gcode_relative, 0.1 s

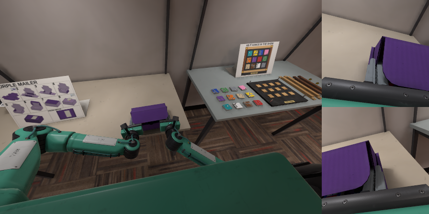R 527 -118 888, 97 -2 -24, -3 -100 -4, 2. L 526 96 888, 97 3 -25, 4 -100 5, 2. Base. Camera 130 -13 1449, 64 -11 -76, -17 -99 0

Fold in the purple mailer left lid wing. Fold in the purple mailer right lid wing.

T1 G91 G1 X-0.3 Y-0.2 Z-0.8 A0.0 B-0.5 C0.2 S0.0
T2 G91 G1 X0.0 Y0.0 Z-0.1 A-0.1 B-0.5 C0.0 S0.0
